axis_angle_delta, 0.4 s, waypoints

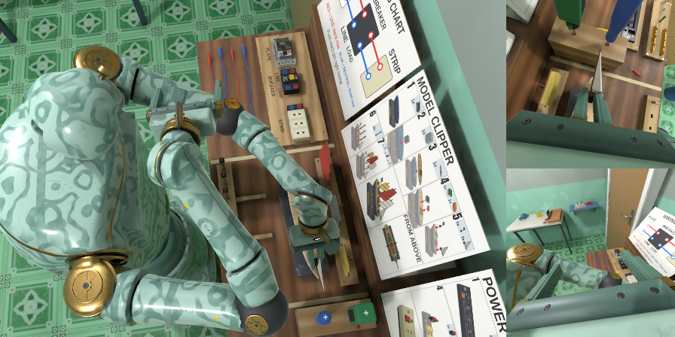R 288 96 492, 11 91 -40, 99 -7 12, 110. L 521 -212 118, 3 -53 -85, -100 -6 0, 11. Base. Camera 372 -375 1225, 2 37 -93, 99 -14 -3

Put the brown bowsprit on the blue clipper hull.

right position: 0.0 0.0 0.0
left position: 0.1 0.0 -0.3; rotation: 0.86 0.50 -0.03 0.1; gripper: 0.0
base: 0.0 0.0 0.0
